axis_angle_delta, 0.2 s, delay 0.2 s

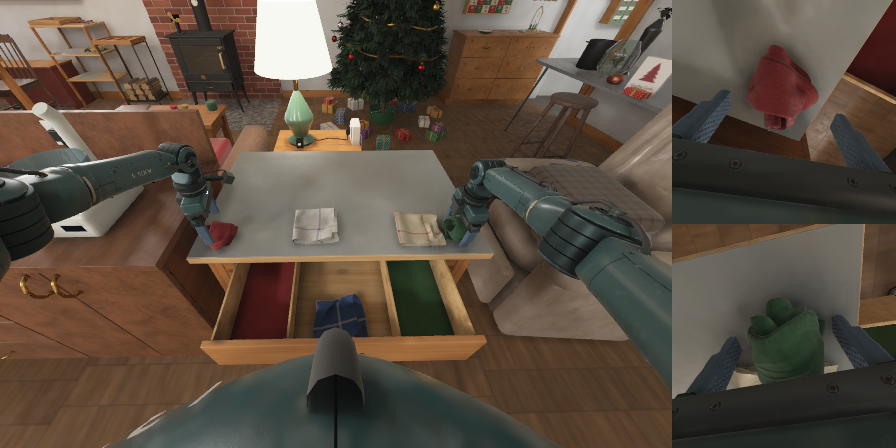R 627 -366 780, 6 -1 -100, -100 -6 -6, 99. L 598 347 830, 1 0 -100, -98 -22 -1, 110. Base. Head 0 45. Camera 111 0 1319, 71 0 -71, 0 -100 0

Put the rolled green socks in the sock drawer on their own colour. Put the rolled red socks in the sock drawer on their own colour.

right position: 0.0 0.0 -0.1
left position: 0.0 0.1 -2.5; rotation: -0.25 -0.73 -0.64 0.4
base: 0.0 0.0 0.0
